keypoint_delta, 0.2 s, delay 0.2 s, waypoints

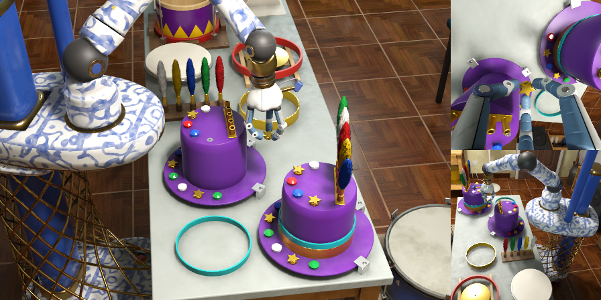R 85 1060 1351, 8 100 -5, -21 -4 -98, 26, tips 0 -21 146, 19 10 146, -18 10 146. Base. Camera 1260, -1 64 77, 100 2 0

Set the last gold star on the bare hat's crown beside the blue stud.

R411455498492500487507501513t500502499i495497498m503498498 B500500500
